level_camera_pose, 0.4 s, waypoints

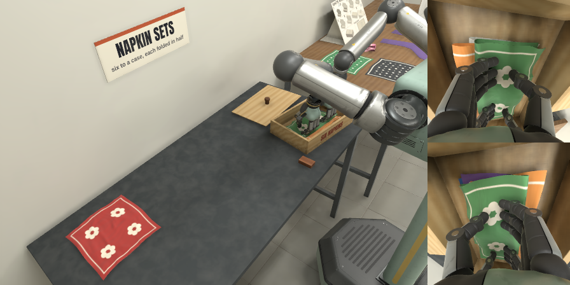R 448 896 1214, -11 98 14, 61 18 -77, 19, tips 0 -28 145, 23 9 147, 0 9 147, -23 9 146. L 347 897 1131, -10 98 14, -62 -17 77, 20, tips 0 28 145, 23 -9 147, 0 -9 146, -23 -9 147. Base. Camera 934, -6 64 77, 100 9 0
R612724553489598514561518423019t500500500i500500500m500500500r500500500 L587724533490598514438483577020t500500500i500500500m500500500r500500500 B500500500

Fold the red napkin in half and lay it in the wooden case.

R611707560493599508562511422020 L582707537494599509438489578019
